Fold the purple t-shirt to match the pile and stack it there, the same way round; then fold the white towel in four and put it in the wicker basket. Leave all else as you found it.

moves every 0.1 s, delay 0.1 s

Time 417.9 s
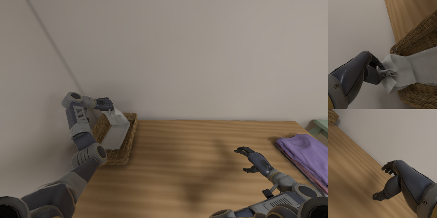C542 R609655316487588545476453585084t515497624i521596625m504596625r487596622l473595607e555637250 L408627390482585550407501464000t510463623i517445624m507455563r490457556l478458551e429608298 E500542

L501495514504497501500
L501495513504497502500
L501497512503497502500
L501498511502498501500
L500498510502498501500i506530483
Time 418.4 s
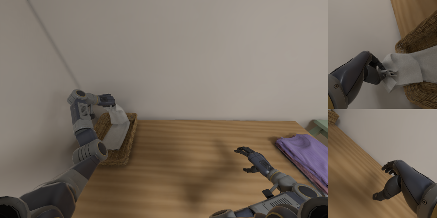C542 R609655316487588545476453585084t515497624i521596625m504596625r487596621l473595607e555637250 L408626398477582553409501459000t510463623i517446624m507455563r490457556l478458551e430605300 E500542

L500498505
hold
hold
hold
hold
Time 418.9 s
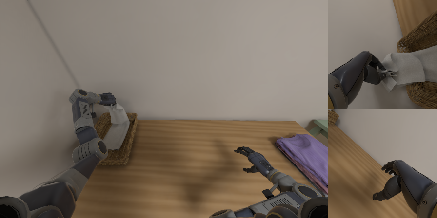C542 R609655316487588545476453585084t515497624i521596625m504596625r487596621l473595607e555637250 L408625401475581554410501457000t510463623i517446624m507455563r490457556l478458551e430604301 E500542

L500499499
hold
hold
hold
hold
